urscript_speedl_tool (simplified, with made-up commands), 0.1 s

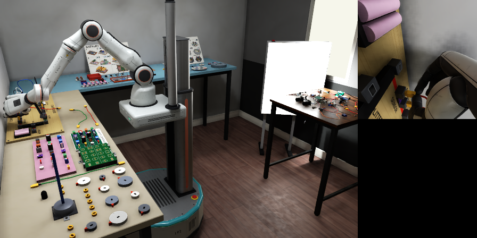R -929 608 1531, -40 59 71, -88 -1 -48, 0, tips 24 55 155, 26 79 157, 9 62 105, -14 57 94, -31 55 85. Base. Camera 1516, -1 39 92, 100 2 0

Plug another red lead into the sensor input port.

speedl(in_tool([0.000, 0.003, 0.015, 0.00, 0.00, 0.00]), a=5)
rq_move(254)
set_thumb([0.010, 0.080, -0.039])
set_index([0.019, -0.073, -0.042])
set_middle([0.000, 0.000, -0.020])
set_ring([0.000, 0.000, -0.009])
set_little([0.000, 0.000, -0.010])
set_base([0.000, 0.000, 0.00])
